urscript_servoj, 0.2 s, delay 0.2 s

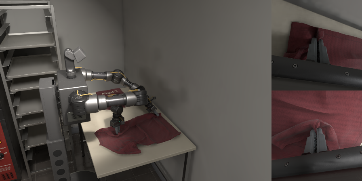R joints 91 7 -116 128 -68 -15 90, 342 -88 45, 0 2 -100, -89 -45 -1, 3. L joints 83 5 -118 56 -32 -14 -30, 755 59 33, 59 -18 -79, 2 -97 24, 3. Torso joints 759. Base. Camera -16 -1478 1079, 31 85 -43, 94 -34 1
servoj([1.5919, 0.1250, -2.0205, 2.2267, -1.1807, -0.2612, 1.5782]) # right
rq_move(247) # right
servoj([1.4511, 0.0860, -2.0519, 0.9857, -0.5667, -0.2529, -0.5306]) # left
rq_move(249) # left
set_torso([0.759])
set_base([0.000, 0.000, 0.0000])

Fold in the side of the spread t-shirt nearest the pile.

servoj([1.6824, 0.1150, -1.8900, 2.2909, -1.1590, -0.1806, 1.7063]) # right
rq_move(242) # right
servoj([1.4864, 0.1277, -2.0391, 1.0571, -0.5906, -0.2661, -0.5189]) # left
rq_move(243) # left
set_base([0.000, 0.000, 0.0005])
